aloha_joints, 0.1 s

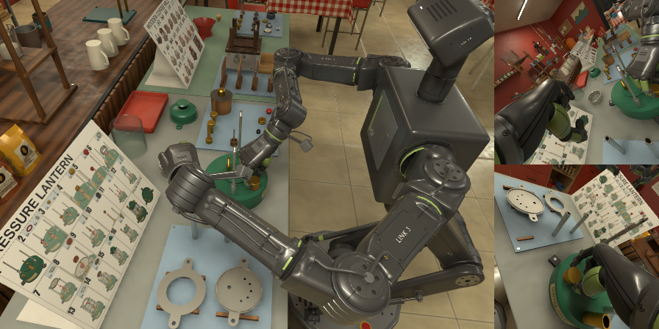R joints 82 22 -87 118 49 -75 63, 413 48 91, 2 1 -100, 81 58 2, 13, tips 3 27 124, 25 66 125, 7 45 70, -10 41 62, -21 40 56. L joints 92 53 -79 80 129 -59 -47, 563 191 245, 14 -34 -93, -37 85 -37, 28, tips 16 -17 107, 16 -76 108, 6 -44 74, -10 -40 66, -21 -39 59. Torso joints 344. Base. Camera 408 705 808, 3 -71 -71, -99 -9 5
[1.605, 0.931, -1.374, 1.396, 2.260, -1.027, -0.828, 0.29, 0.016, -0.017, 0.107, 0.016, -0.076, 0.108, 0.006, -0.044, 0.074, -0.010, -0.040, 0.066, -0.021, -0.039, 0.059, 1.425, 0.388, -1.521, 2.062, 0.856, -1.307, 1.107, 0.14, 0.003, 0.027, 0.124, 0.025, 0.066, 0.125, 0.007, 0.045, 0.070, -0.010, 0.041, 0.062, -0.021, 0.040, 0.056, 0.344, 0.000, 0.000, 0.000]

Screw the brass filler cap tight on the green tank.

[1.606, 0.932, -1.374, 1.397, 2.260, -1.027, -0.827, 0.29, 0.016, -0.017, 0.107, 0.016, -0.076, 0.108, 0.006, -0.044, 0.074, -0.010, -0.040, 0.066, -0.022, -0.039, 0.060, 1.425, 0.388, -1.521, 2.064, 0.856, -1.309, 1.109, 0.02, 0.017, 0.037, 0.121, 0.018, 0.056, 0.121, 0.007, 0.045, 0.070, -0.010, 0.041, 0.062, -0.021, 0.040, 0.056, 0.344, 0.000, 0.000, 0.000]
